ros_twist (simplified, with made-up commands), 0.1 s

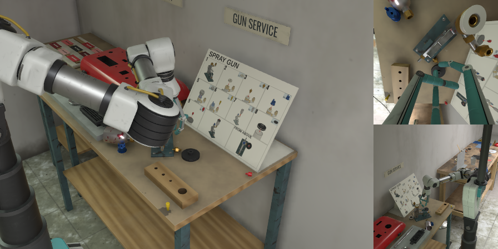R 515 -200 92, 11 -2 -99, 93 -35 11, 43, tips 0 54 154, 13 8 200, -13 7 199. Base. Camera -129 -1076 814, 53 65 -54, 78 -63 0

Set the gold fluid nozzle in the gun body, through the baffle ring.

twist: {linear: {x: -0.006, y: -0.003, z: -0.023}, angular: {x: -0.07, y: 0.01, z: -0.14}}
gripper: {position: 0.043}
thumb: {thumb_x: 0.000, thumb_y: 0.000, thumb_z: 0.000}
index: {index_x: 0.000, index_y: 0.000, index_z: 0.000}
middle: {middle_x: 0.000, middle_y: 0.000, middle_z: 0.000}
cmd_vel: {linear: {x: 0.000, y: 0.000}, angular: {z: 0.00}}
